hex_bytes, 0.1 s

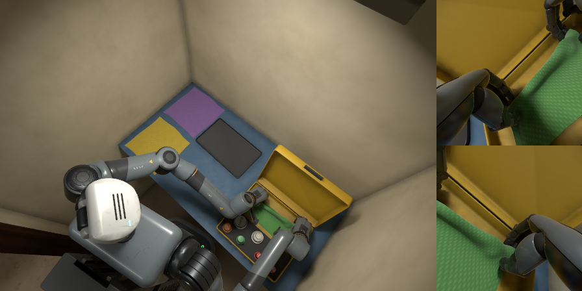R 352 1228 160, 2 100 4, 60 -4 80, 23, tips 17 27 123, 25 66 124, 6 66 124, -13 40 67. L 190 1227 280, 2 100 1, -79 2 -61, 23, tips 17 -27 124, 25 -66 125, 6 -66 125, -13 -40 66. Camera 1261, 0 91 42, 100 0 0

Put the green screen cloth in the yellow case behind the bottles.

8038207F97EE808801C3A8008008008008008008008008008008008007F77D18028368157FEC34800800800800800800800800800800800800
